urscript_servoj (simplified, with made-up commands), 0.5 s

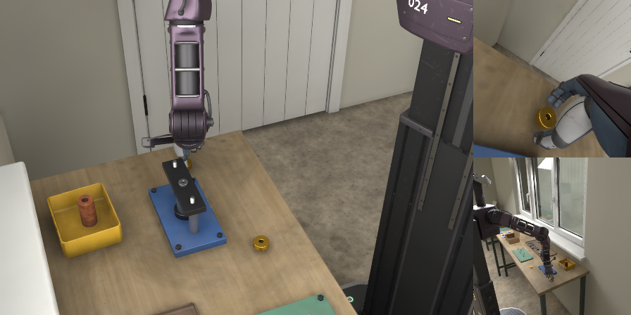R joints 57 50 -125 78 -114 66 -3, 296 -403 21, 0 0 -100, -60 -80 0, 46, tips 13 10 105, 20 69 106, 5 68 105, -8 34 55, -18 33 50. Torso joints 872. Base. Camera 929 442 939, -51 -55 -65, -73 68 0
servoj([1.0012, 0.8729, -2.1819, 1.3592, -1.9967, 1.1493, -0.0564])
rq_move(109)
set_thumb([0.013, 0.010, 0.105])
set_index([0.020, 0.069, 0.106])
set_middle([0.005, 0.068, 0.105])
set_ring([-0.008, 0.034, 0.055])
set_little([-0.018, 0.033, 0.050])
set_torso([0.872])
set_base([0.000, 0.000, 0.0000])

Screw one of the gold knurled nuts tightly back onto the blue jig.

servoj([0.9901, 0.8643, -2.1818, 1.3455, -1.9997, 1.1382, -0.0539])
rq_move(153)
set_thumb([0.013, 0.019, 0.105])
set_index([0.020, 0.060, 0.106])
set_middle([0.005, 0.059, 0.105])
set_base([0.000, 0.000, -0.0001])
